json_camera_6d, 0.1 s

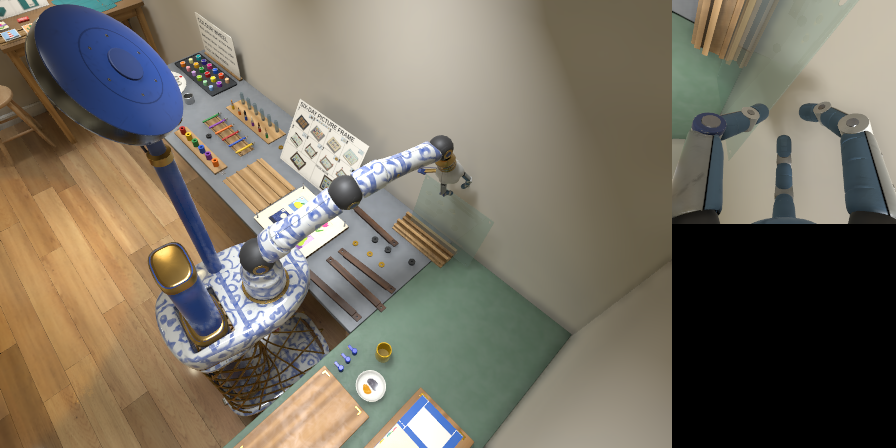R 416 -133 1399, 42 37 83, 61 -79 5, 38, tips 0 -27 146, 23 14 147, -23 13 146. Base. Camera 2186, 0 -59 -81
{"arm": {"position": [0.416, -0.133, 1.399], "rotation": [-0.678, -0.481, 0.555, 0.606, -0.794, 0.052], "gripper": 0.038, "thumb": [0.000, -0.027, 0.146], "index": [0.023, 0.014, 0.147], "middle": [-0.023, 0.013, 0.146]}, "base": [0.000, 0.000, 0.000]}

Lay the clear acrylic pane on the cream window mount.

{"arm": {"position": [0.415, -0.131, 1.403], "rotation": [-0.680, -0.478, 0.555, 0.604, -0.795, 0.054], "gripper": 0.038, "thumb": [0.000, -0.027, 0.146], "index": [0.023, 0.014, 0.147], "middle": [-0.023, 0.013, 0.146]}, "base": [0.000, 0.000, 0.000]}
